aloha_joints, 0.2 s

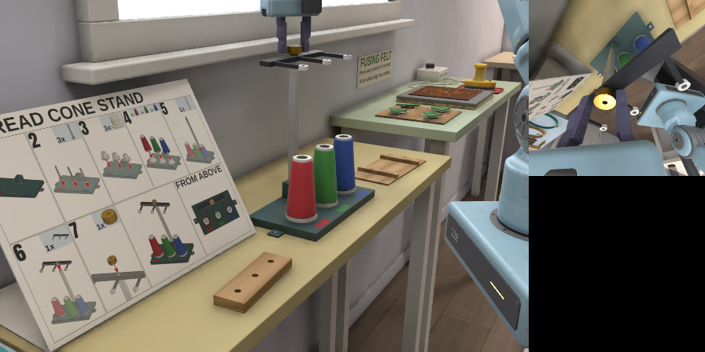R joints 87 36 81 101 -64 90 -139, 434 -249 316, 0 0 -100, -90 -43 0, 35. Torso joints 503. Camera 504 806 420, 0 -95 -32, -100 0 -1
[1.516, 0.633, 1.419, 1.766, -1.112, 1.575, -2.432, 0.49, 0.503]

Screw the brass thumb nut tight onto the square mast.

[1.502, 0.667, 1.440, 1.753, -1.157, 1.608, -2.672, 0.00, 0.504]
